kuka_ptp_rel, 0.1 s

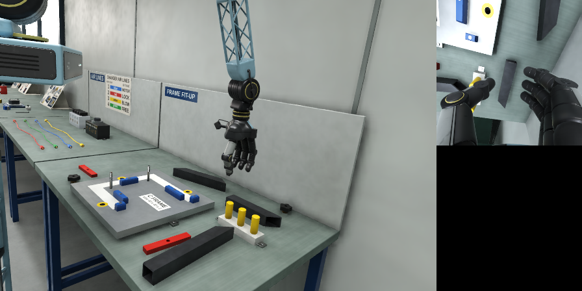R joints -8 55 4 106 -5 17 -21, 687 131 164, 4 3 -100, 80 59 5, 55, tips 0 -42 175, 30 37 178, 0 37 178, -30 37 178. Torso joints 821. Camera 277 -773 481, 34 91 -24, 94 -32 10

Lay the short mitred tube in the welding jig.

PTP_REL {A1 1.01, A2 2.09, A3 -0.32, A4 -2.16, A5 0.65, A6 0.04, A7 0.61}
GRIP(58.5)
